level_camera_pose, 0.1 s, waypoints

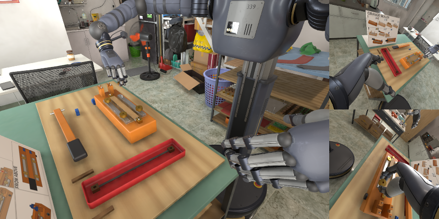R -199 305 706, 1 100 0, 59 0 -81, 19, tips 15 29 124, 24 63 125, 6 63 125, -10 43 56, -22 41 51. L 147 186 214, -19 57 80, 92 -18 34, 96, tips 15 12 123, 21 -106 124, 4 -106 125, -13 -107 122, -28 -104 102. Base. Camera 441, -2 54 84, 100 3 0
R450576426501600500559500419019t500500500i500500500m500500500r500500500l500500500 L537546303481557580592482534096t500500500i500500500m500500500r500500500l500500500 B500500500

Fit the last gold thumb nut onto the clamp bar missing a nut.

R451578422501600500593499463004t501514496i499492498m500494498
